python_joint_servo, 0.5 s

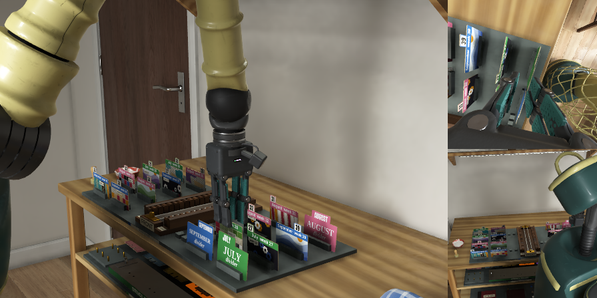R joints 158 21 -11 136 -42 -22 -46, 490 -359 119, 1 1 -100, -92 38 -1, 24. Torso joints 603. Camera -486 -1029 541, 80 56 -24, 57 -82 -2
arm.servo_j([2.752, 0.365, -0.184, 2.382, -0.734, -0.380, -0.803])
arm.gripper.move(0.024)
torso.move(0.603)

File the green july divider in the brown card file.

arm.servo_j([2.756, 0.376, -0.219, 2.406, -0.763, -0.362, -0.828])
